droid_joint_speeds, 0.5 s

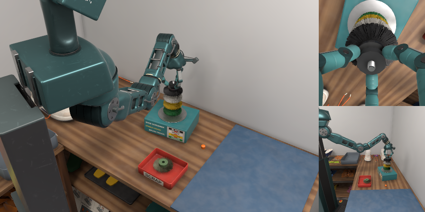R joints -32 55 66 -9 -82 -168, 605 313 1043, 0 0 -100, -95 -32 0, 38, tips 0 -27 153, 22 12 152, -26 15 152. Torso joints 704. Base. Camera -193 -639 1839, 48 64 -60, 80 -60 0

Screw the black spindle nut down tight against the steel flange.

[-0.05, 0.03, -0.07, -0.29, -0.05, 0.41, 0.88, 0.000, 0.043, -0.019, -0.045, -0.026, -0.029, 0.051, -0.029, -0.026, 0.000, 0.000, 0.000, 0.000]
